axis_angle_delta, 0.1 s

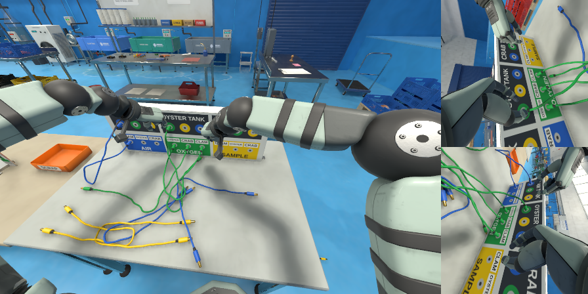R 566 83 1014, 42 -19 -89, 43 90 2, 9, tips 13 24 104, 13 55 105, 5 36 63, -8 34 56. L 567 297 1055, 41 23 -88, -57 82 -5, 11, tips 13 -23 104, 13 -56 105, 5 -36 62, -8 -34 55. Base. Head 7 41. Camera 138 12 1369, 74 9 -66, 12 -99 0

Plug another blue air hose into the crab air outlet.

right position: 1.4 5.6 -1.0; rotation: -0.11 -0.44 0.89 3.5; gripper: 1.0; thumb: 0.0 0.0 0.0; index: 0.0 0.0 0.0; middle: 0.0 0.0 0.0; ring: 0.0 0.0 0.0
left position: -3.1 -0.6 0.8; rotation: -0.25 0.42 0.87 10.9; gripper: 1.1; thumb: 0.0 0.0 0.0; index: 0.0 0.0 0.0; middle: 0.0 0.0 0.0; ring: 0.0 0.1 -0.1
